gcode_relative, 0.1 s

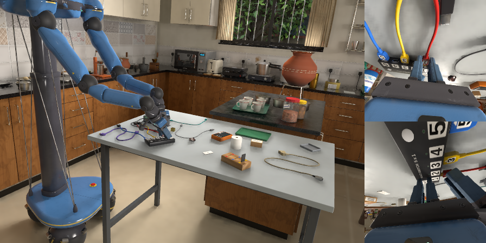R 703 -109 40, 39 42 -82, -75 67 -1, 12. L 659 -56 26, 30 -29 -91, 69 73 0, 19. Base. Camera 1100 -1439 556, -23 93 -30, 96 26 6

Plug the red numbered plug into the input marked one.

T1 G91 G1 X0.0 Y0.0 Z0.0 A0.0 B0.0 C0.0 S12.3
T2 G91 G1 X1.0 Y-1.0 Z-0.1 A0.0 B0.0 C0.0 S0.0
